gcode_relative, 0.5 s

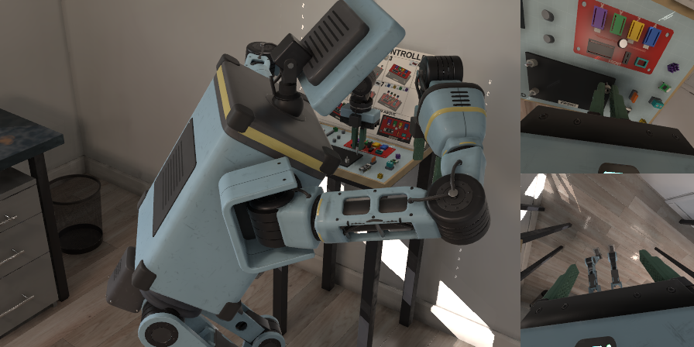R 411 -132 1102, 0 0 -100, 0 -100 0, 110. L 433 465 861, 1 1 -100, 77 -64 0, 11. Base. Camera -87 -1296 1757, 11 87 -48, 99 -12 0

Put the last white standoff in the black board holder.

T2 G91 G1 X-0.5 Y-0.2 Z-16.4 A0.0 B0.0 C0.0 S6.7
